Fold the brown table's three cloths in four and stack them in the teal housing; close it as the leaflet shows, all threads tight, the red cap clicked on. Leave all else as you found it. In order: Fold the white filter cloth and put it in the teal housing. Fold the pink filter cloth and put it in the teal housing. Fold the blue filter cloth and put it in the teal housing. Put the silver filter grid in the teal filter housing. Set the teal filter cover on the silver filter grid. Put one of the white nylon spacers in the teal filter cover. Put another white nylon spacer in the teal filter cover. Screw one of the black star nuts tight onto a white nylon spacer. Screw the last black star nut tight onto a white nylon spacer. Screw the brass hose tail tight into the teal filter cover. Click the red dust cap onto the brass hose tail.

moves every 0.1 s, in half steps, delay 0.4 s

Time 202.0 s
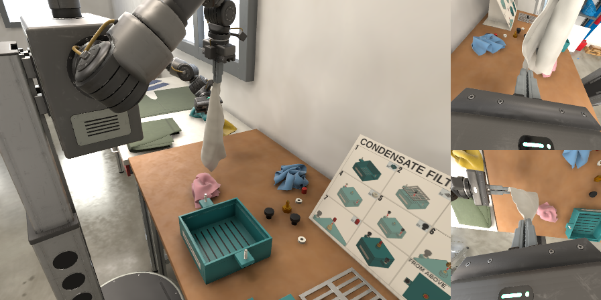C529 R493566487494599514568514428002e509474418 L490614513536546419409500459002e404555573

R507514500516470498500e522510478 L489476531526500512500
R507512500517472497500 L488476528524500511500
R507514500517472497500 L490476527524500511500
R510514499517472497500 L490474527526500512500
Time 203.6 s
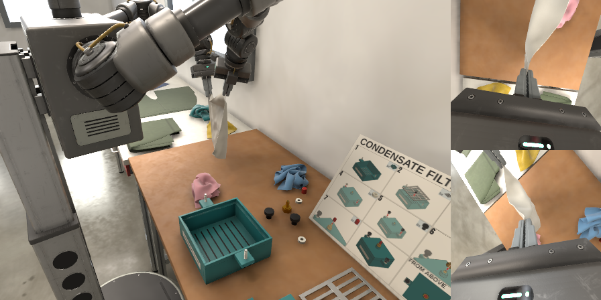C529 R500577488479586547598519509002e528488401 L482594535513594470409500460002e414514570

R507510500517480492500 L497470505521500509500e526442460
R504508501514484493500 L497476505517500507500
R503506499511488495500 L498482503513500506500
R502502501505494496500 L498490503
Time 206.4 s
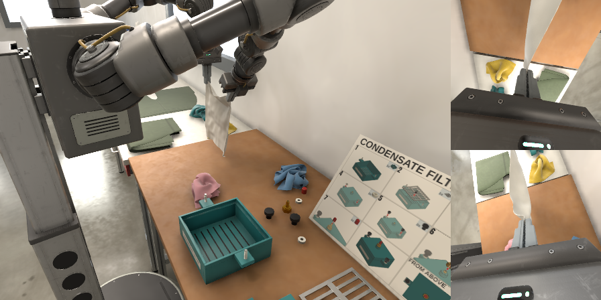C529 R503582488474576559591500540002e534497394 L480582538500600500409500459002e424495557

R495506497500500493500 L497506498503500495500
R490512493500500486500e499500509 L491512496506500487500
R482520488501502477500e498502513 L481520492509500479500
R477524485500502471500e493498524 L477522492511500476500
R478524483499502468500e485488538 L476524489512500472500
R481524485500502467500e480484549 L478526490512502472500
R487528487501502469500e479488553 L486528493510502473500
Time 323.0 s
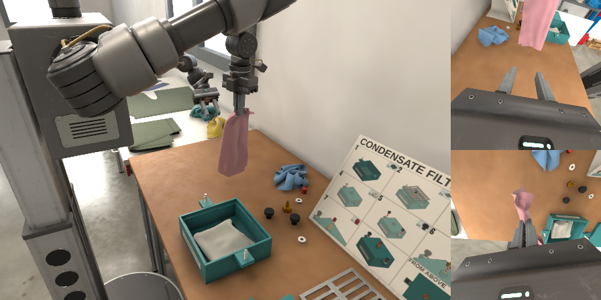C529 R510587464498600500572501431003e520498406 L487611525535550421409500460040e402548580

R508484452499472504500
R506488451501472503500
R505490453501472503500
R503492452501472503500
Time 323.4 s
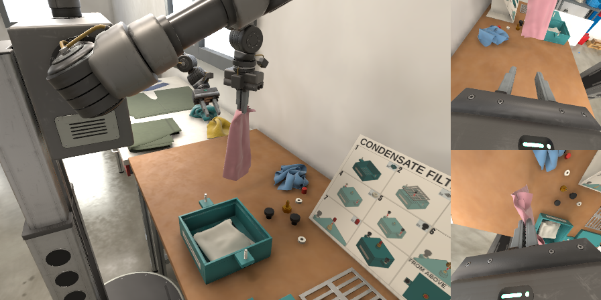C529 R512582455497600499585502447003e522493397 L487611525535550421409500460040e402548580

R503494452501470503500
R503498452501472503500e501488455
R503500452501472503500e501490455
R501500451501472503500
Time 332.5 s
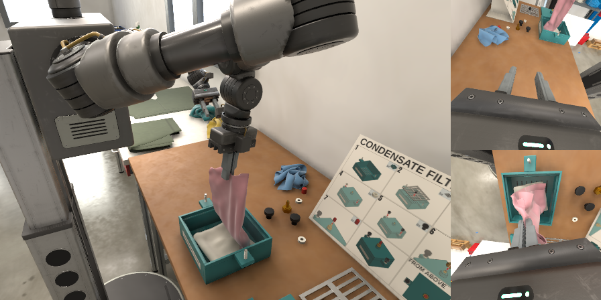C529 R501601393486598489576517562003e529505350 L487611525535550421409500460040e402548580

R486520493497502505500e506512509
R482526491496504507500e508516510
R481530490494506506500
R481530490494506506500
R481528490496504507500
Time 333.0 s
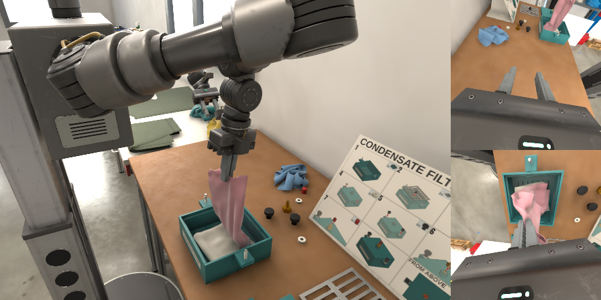C529 R500602393485598489577519561003e529506350 L487611525535550421409500460040e402548580

R479528488496504507500
R479528488496504507500
R479528488496504507500
R481528490496504507500
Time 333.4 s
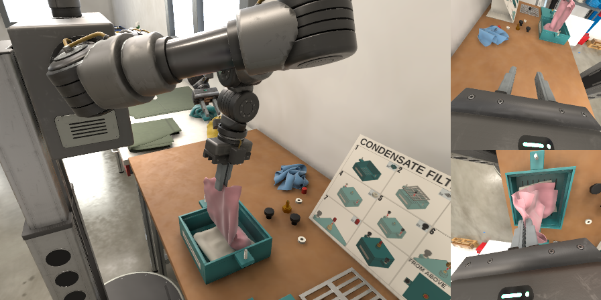C529 R496608391481597485578524558003e531510353 L487612525535550421409500460040e402548580

R481528490496504507500
R478528490496506507500
R478526490496506507500
R479526488496504507500
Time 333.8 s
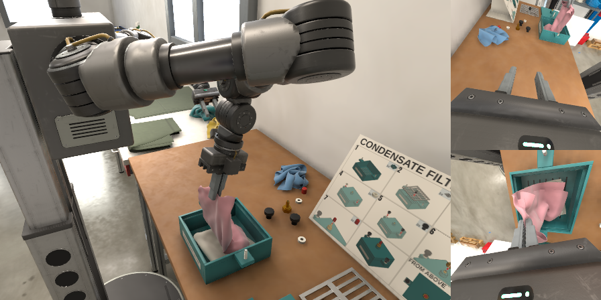C529 R491615388475595483578530555003e533517354 L487611525535550421409500460040e402548580

R479526488496504507500
R481526490496504507500
R482522491497504505500
R486518493498504503500
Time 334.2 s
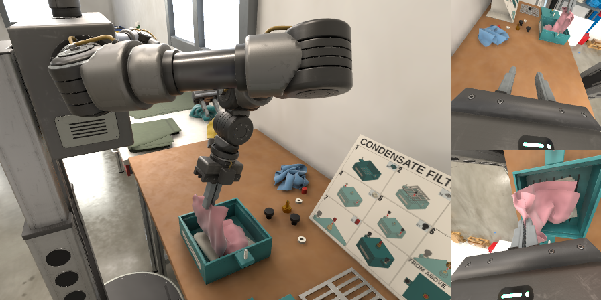C529 R488620387471594481579535551003e534522355 L487611525535550421409500460040e402548580

R489512495498502503500
R495506497
R498502499
hold
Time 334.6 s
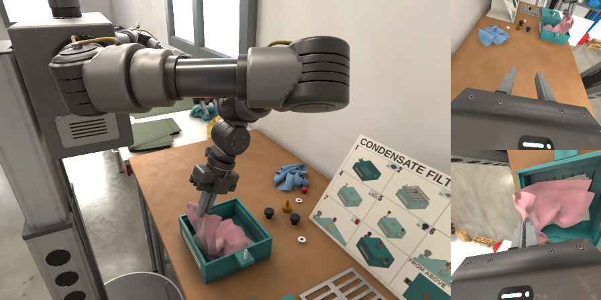C529 R484625385466592479578540548003e534529355 L487611525535550421409500460040e402548580

hold
R495504497498502503500
R488506492496502507500
R481510490494502508500
R478512490495502511500
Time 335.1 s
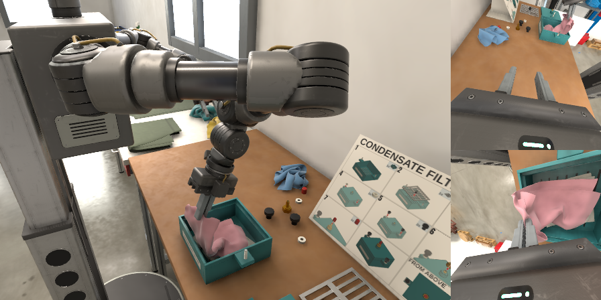C529 R483626384465591479578541547003e534530355 L487611525535550421409500460040e402548580

R476514489493502514500e499532497
R476514486493504514500e498538492
R476516486491504513500e497540493
R476514486492504512500e496540495
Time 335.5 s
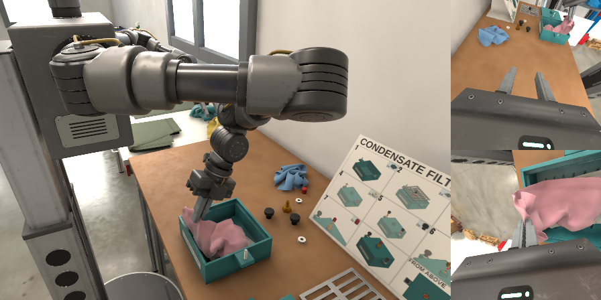C529 R480627383461589477577545545003e534532355 L487611525535550421409500460040e402548580

R481510492493502510500
R486506493496500507500
hold
hold
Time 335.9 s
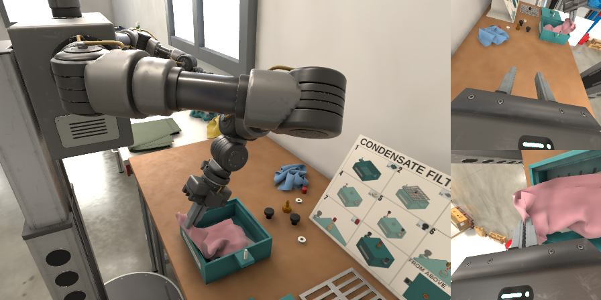C529 R475630380452584473573555541003e534539354 L487612525535550421409500460040e402548580

R500500500
hold
hold
R505498503501502498500
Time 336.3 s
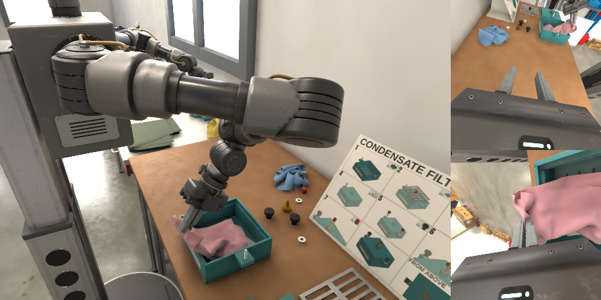C529 R473632379449581471571558539003e534543354 L487611525535550421409500460040e402547580

R514496507502502497500
R521494512504504493500
R527494513506504492500
R531496515507504490500
R532498514506504492500
R532500514506504492500
R532502514504504491500
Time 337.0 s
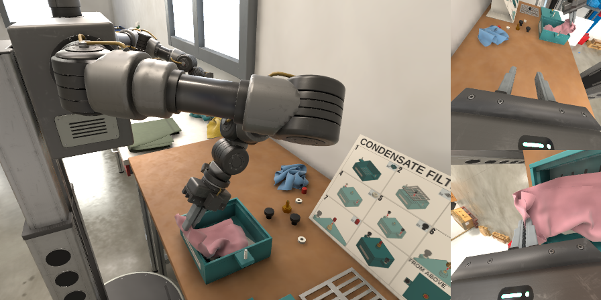C529 R476631381451583474574555539003e534540352 L487611525535550421409500460040e402547580

R531504515505502489500
R531506515504502491500
R532508514504504491500
R532510514504504491500
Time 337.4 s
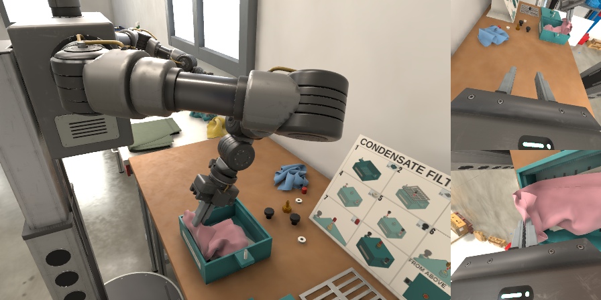C529 R482630383455587478577550539003e533538351 L487611525535550421409500460040e402547580

R530512513506504492500
R528516512504504493500
R527518510502504494500
R524518511502502494500
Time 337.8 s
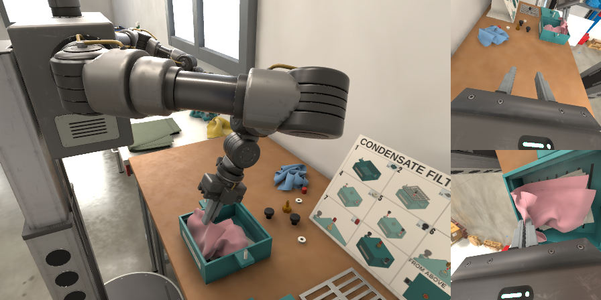C529 R488632386460590481581544539003e534537351 L487611525535550421409500460040e402547580

R524520511503502492500e501502506
R524522511504504493500
R525522509503504495500
R522522507502502494500
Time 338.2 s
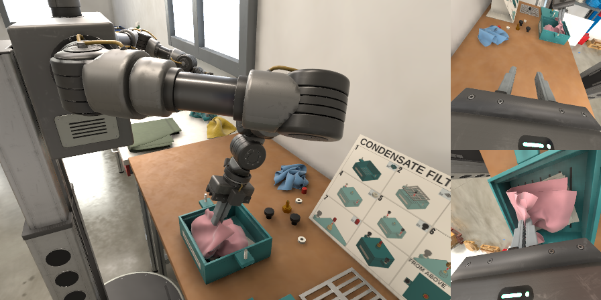C529 R494635389464592485584539538003e533538350 L487611525535550421409500460040e402547580

R519524508
R516522505501500496500
R513516506502500497500
R509512504
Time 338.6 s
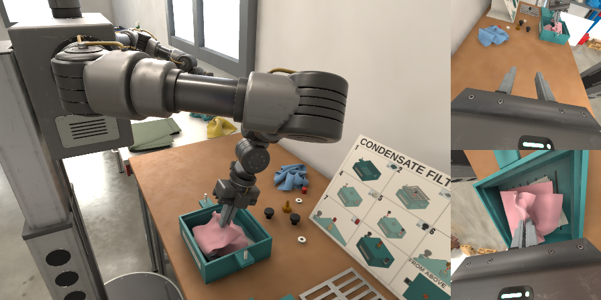C529 R499639391468594487586535537003e533540351 L487611525535550421409500460040e402548580

R504506501501500498500
hold
R500500500
hold
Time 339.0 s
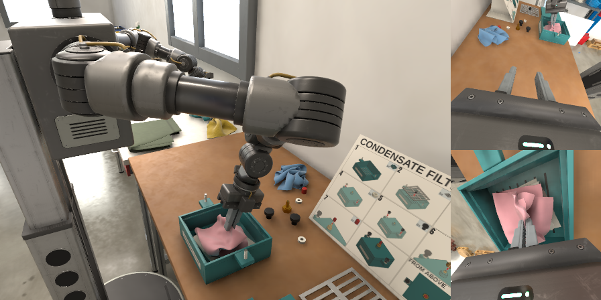C529 R502643392470595488587532537003e534542352 L487612525535550421409500460040e402548580

hold
R502502501
R503504502
R506506506
R507508507
R509508508
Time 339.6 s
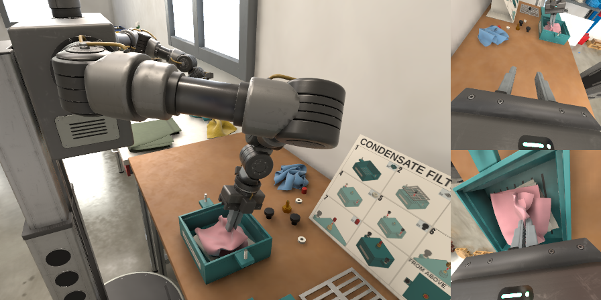C529 R503644393471595488587531537003e534542352 L487612525535550421409500460040e402548580

R507508507
R507506504
R503504502
R502502501
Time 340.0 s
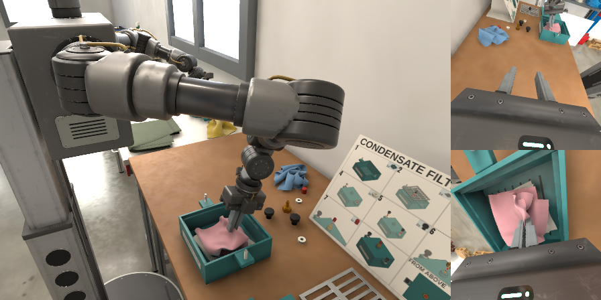C529 R504645393471595488587531537003e534543353 L487611525535550421409500460040e402548580

hold
hold
hold
R500500500500500500533
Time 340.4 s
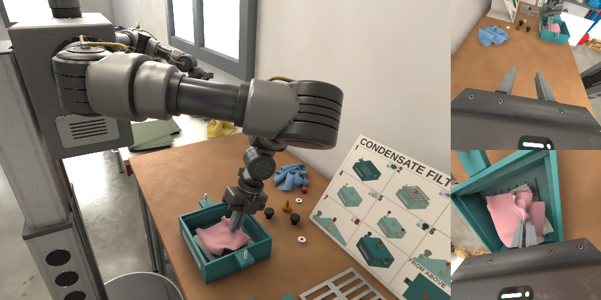C529 R505646395471595488587531537003e534544355 L487611525535550421409500460040e402548580

hold
hold
hold
hold
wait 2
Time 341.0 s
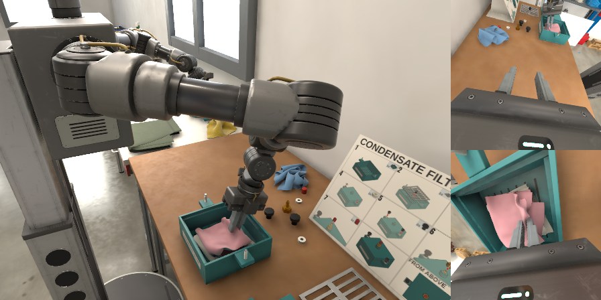C529 R505646395471595488587531537015e534544355 L487611525535550421409500460040e402548580

hold
R501488498
R503474499499498497500
R504460505
R505454511499500497500
R506452521501506496500
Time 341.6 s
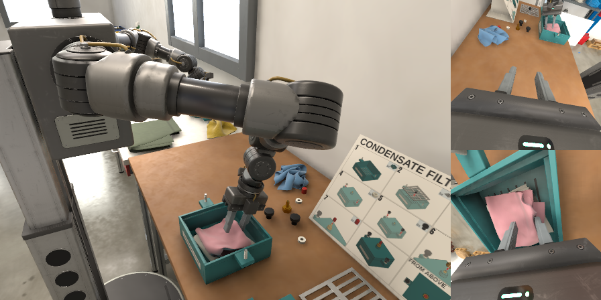C529 R505646395471595488587531537036e534544355 L487611525535550421409500460040e402548580

R507454529501512491500
R507460536501514488500
R508464542502514487500
R507466543502514487500e503470531 Le498500499
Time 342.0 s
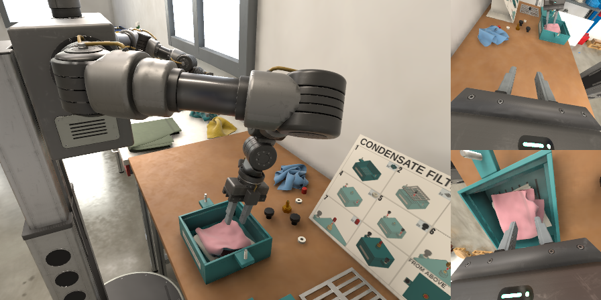C529 R506638396473596488588530537036e534539354 L487611525535550421409500460040e402548580

R507466543502516487500e504466534
R507466543503516488500e502470530
R507468543503514488500
R508468539502514489500
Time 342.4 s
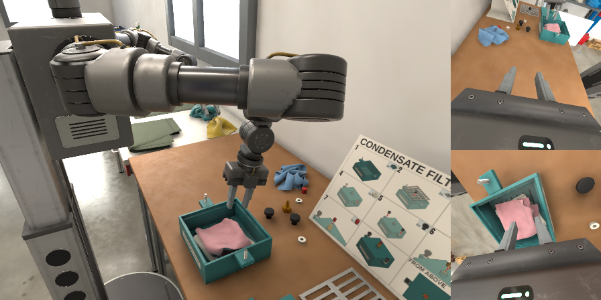C529 R508631403480598491593522529036e535534357 L487611525535550421409500460040e402548580

R506472535499512490500
R506478528501510491500
R503484521502506494500
R501492510501504496500
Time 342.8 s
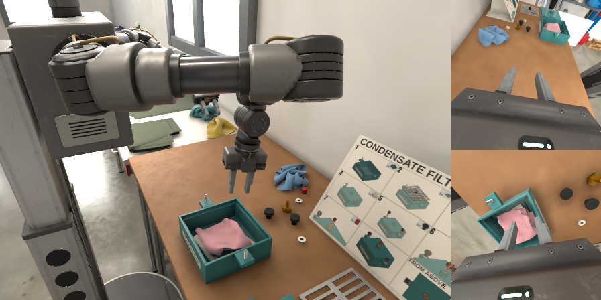C529 R509624412488599495597513519036e535528364 L487612525535550421409499460040e402548580

R501496503
R500500500500500500500
hold
R500500500
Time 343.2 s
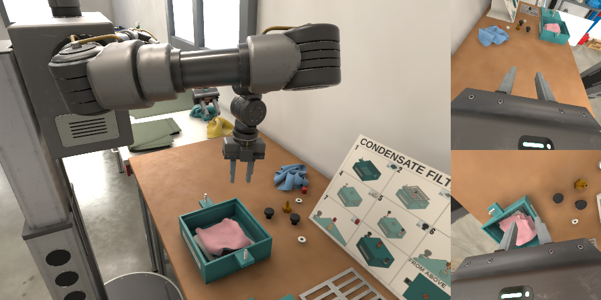C529 R510620417493600496599508513036e535524369 L487612525535550421409500460040e402548580

R506502506
R517506518500498500500
R529512536500496500500
R541516551503494499500
R548518558503492499503
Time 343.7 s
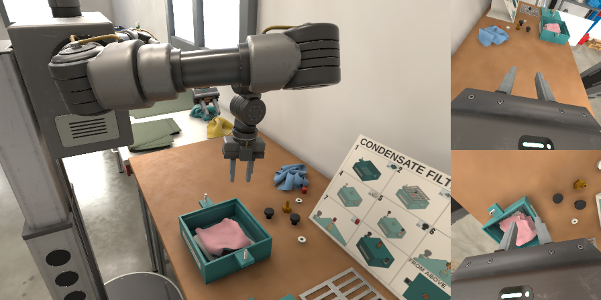C529 R510620417493600496599508513036e535524370 L487611525535550421409500460040e402548580

R550518559503492499500
R549518561503492499500
R549518561504492498500
R551520560502492497500
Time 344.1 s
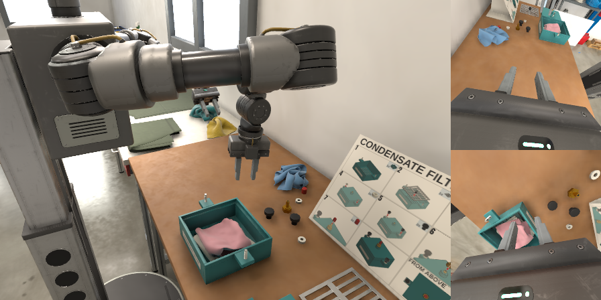C529 R516622425493600496598507516036e535526376 L487611525535550421409500460040e402548580

R551522560502492497500
R549528556503492499500
R548534554503492499500
R548542546
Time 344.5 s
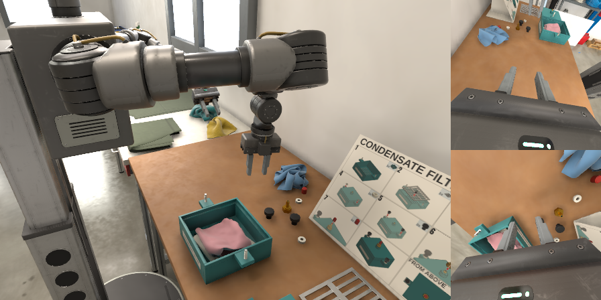C529 R525625436493600497598507521039e534528384 L487611525535550421409500460040e402548580

R547550541
R543554533
R537554527
R530546520
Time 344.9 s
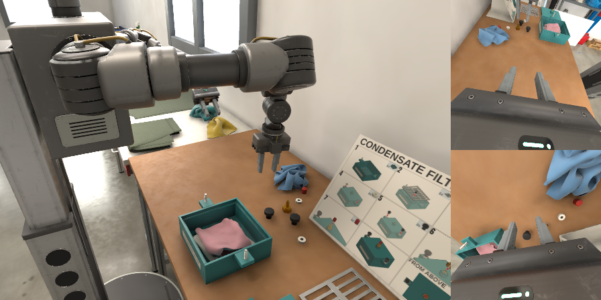C529 R535631447494600498596507526039e532533395 L487612525535550421409500460040e402548580

R523536513
R514522507
R507510504501500498500
hold
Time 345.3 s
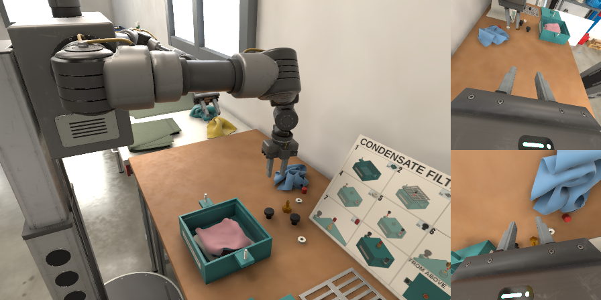C529 R544641455494600498596507527039e527541406 L487612525535550421409500460040e402548580

hold
hold
R500506500501500496500
R500516500502500494500
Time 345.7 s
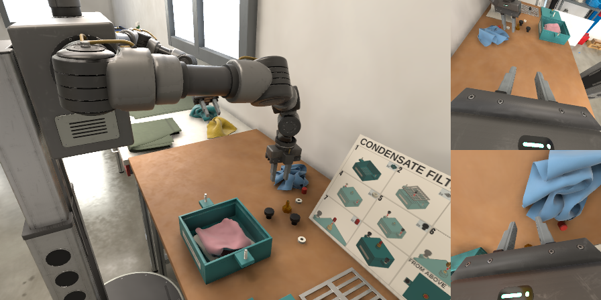C529 R547646457494600499596506527039e525546411 L487611525535550421409500460040e402548580

R501526498503500492500
R503530499504500491500
R503532499503500488500
R503532499502500489500
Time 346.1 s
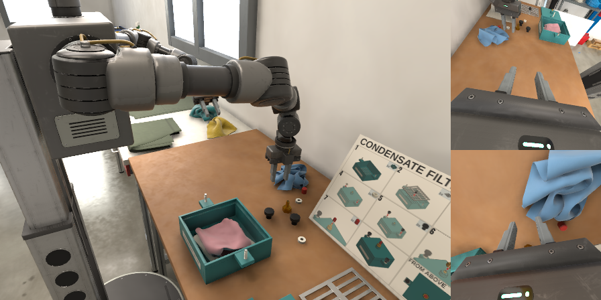C529 R547647457495600499596505527039e525546411 L487611525535550421409500460040e402548580

R500526500501500491500
R502516501502500494500
R499508502
hold
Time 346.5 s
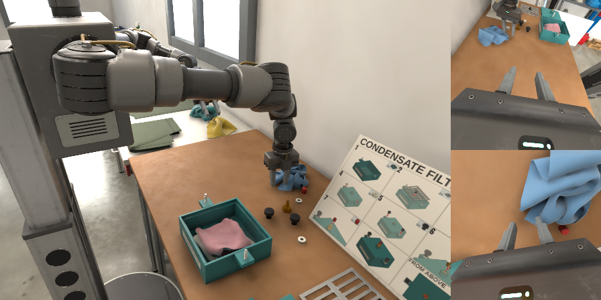C529 R547652457502600501596498527039e525549409 L487611525535550421409500460040e402548580

hold
hold
hold
hold
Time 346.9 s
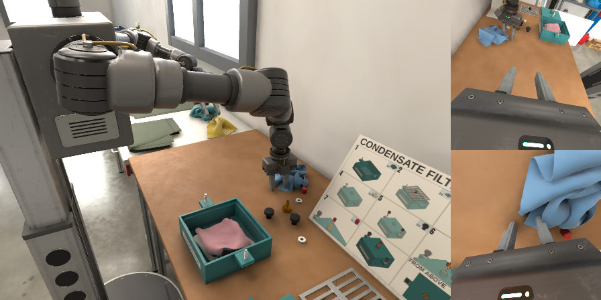C529 R548656457506600502596494527039e525551409 L487612525535550421409500460040e402548580

R501502498
R501504498
R500504500
R502504501500500500496
hold
R504504501501500498492
R506504502
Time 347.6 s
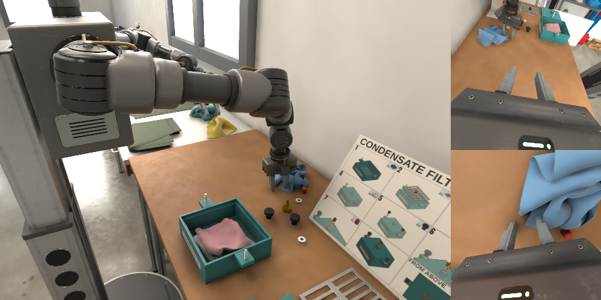C529 R548657457506600502596494527039e525552409 L487611525535550421409500460040e402548580

R509504501501500498495
R511504502
R511502502500500500496
hold
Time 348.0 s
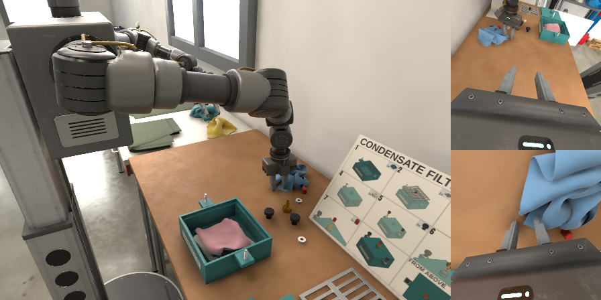C529 R548657457506600502596494527032e524552409 L486611525535550421409500460040e402548580

R508502503501500498495
R506504502
R506502502501500498495
R509502501
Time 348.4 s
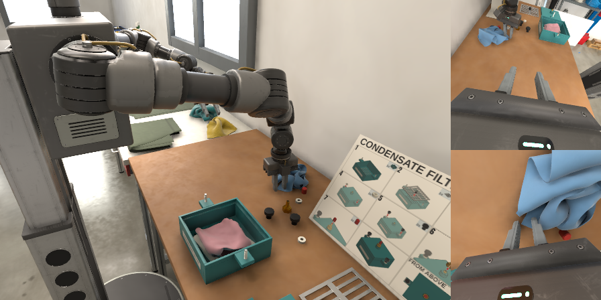C529 R549657457506600502596494527024e524552410 L486611525535550421409500460040e402548580

R508502503500500500496
R506504502
R502504501
hold
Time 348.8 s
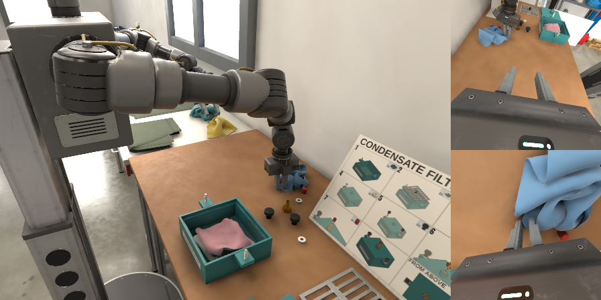C529 R550657457506600502596494527014e524552410 L486611524535550421409500460040e402548580

hold
hold
R500496500498500503507
R500490500497500508521
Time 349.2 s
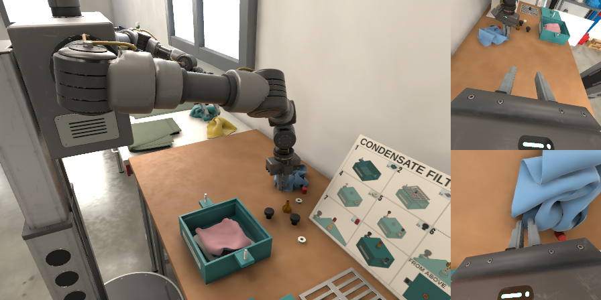C529 R551657458506600502596493527010e523553411 L487611525535550421409500460040e402548580

R498486499496498509500
R496486495497498508500
R495490497498500506500
hold
hold
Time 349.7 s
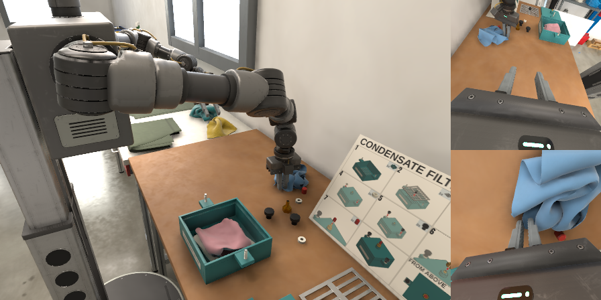C529 R551656458504600501596496527017e523552412 L487612525535550421409500460040e402548580

hold
hold
R498504499501500496500
R497510498503500492500
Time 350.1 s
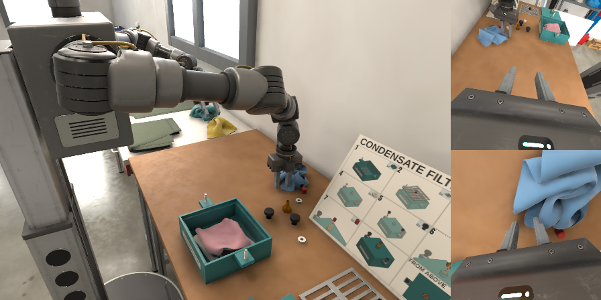C529 R550654457500600500596500527031e523551413 L487611525535550421409500460040e402548580

R495512497504500491500
R497512498504500491500
R497506501503500492500
hold
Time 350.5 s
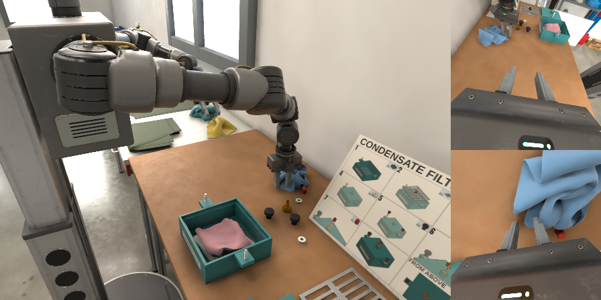C529 R550655457501600500596499528031e523551413 L487611525535550421409500460040e402548580

hold
R500500500
hold
R500502500
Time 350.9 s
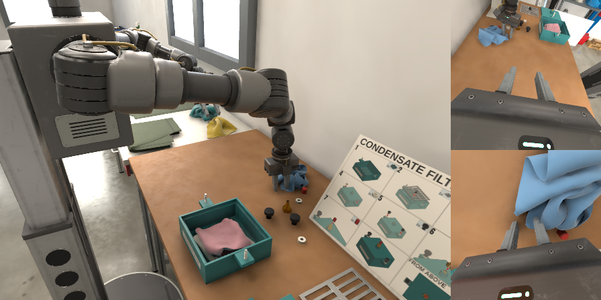C529 R550656457507600502596493527031e524552409 L487611525535550421409500460040e402548580

R500504500
R500504500
hold
R500506500500500500496
R503506499
R504504501500500500493
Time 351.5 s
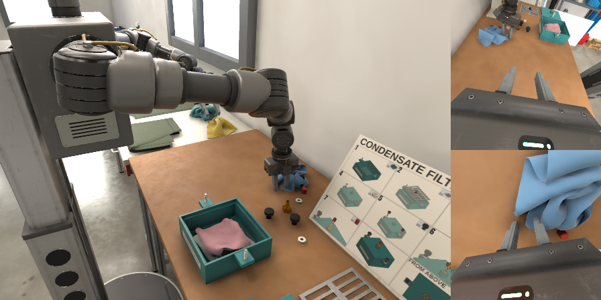C529 R550657457507600502596493527031e524552409 L487611525535550421409500460040e402548580

R506504502
R508504503500500500496
R508504503
R506504502501500498496
R506504502
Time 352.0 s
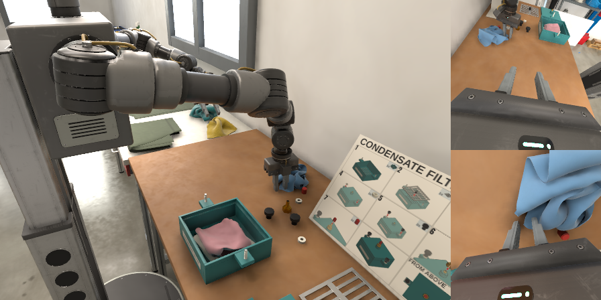C529 R550657457507600502596493527024e524552410 L486611524535550421409500460040e402548580

R509504501501500498495
hold
R506502502
hold
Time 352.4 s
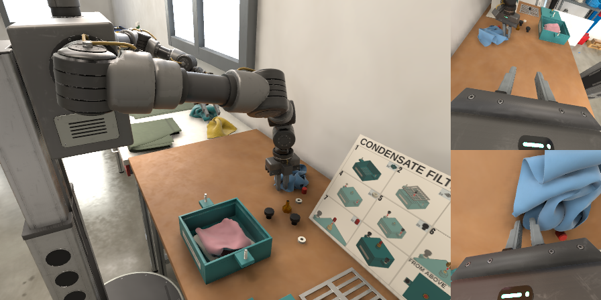C529 R550657457507600502596493527017e524553410 L486611525535550421409500460040e402548580

hold
hold
R500504500500500500494
R500504500500500500494
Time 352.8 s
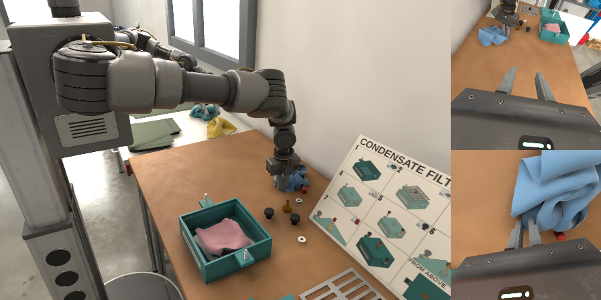C529 R551657458507600502596493527012e523553410 L486611525535550421409500460040e402548580

R500504500500500500494
hold
hold
hold
hold
